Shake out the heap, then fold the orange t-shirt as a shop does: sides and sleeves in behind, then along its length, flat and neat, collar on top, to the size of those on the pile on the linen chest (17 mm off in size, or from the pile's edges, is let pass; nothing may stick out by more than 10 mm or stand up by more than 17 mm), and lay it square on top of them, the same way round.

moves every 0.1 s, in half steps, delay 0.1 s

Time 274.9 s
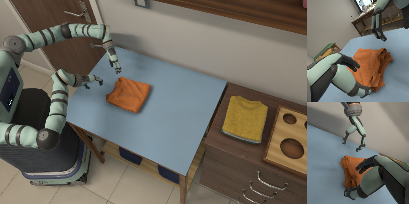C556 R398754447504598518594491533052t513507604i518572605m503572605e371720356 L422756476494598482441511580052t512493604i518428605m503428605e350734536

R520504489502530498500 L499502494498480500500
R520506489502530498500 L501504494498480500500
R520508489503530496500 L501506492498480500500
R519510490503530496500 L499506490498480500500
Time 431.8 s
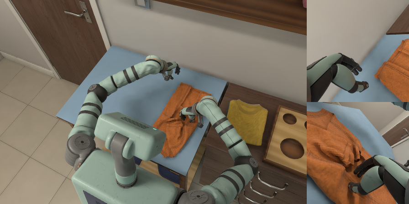C556 R517780403503600499415503552010t514531601i517552603m503555604e567746328 L503759460515599500433511427028t513481605i518440606m503441605e413727413

R505500495t503525488i499483493m500489496
R505498495i500485494m500492498
R505498495t503519490i501483493m500493498
R505500495498500498500t504520489i501482492m500492497
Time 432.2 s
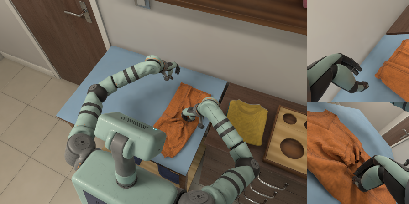C556 R518780402503600499415503552000t514538600i518549603m504549603e568747327 L503759460515599500433511427028t513481605i518440606m503441605e413727413

R505500495t503521489i499481492m500491497
R505500495498500498500t503521488m501491496
R505500495498500498500i498480491m501491497
R504502497498500498500t503522487i498479490m501491496
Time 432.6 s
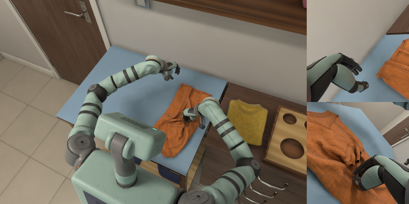C556 R519780401504600498415505552000t514539600i518549604m503547603e568746327 L503758460515599501433511427028t513481605i518440606m503441605e413727413

R502502498i499479490m500490496
Ri499479490
Rt504523486
Rt504524486i498479490m502491496
Ri499478489
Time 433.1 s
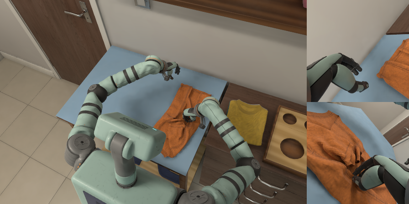C556 R519780401505600497415506552000t513539601i517548604m502545603e568746327 L503759460515599501433511427028t513481605i518440606m503441605e413727413

hold
R500502498t504525485m501490495
hold
hold
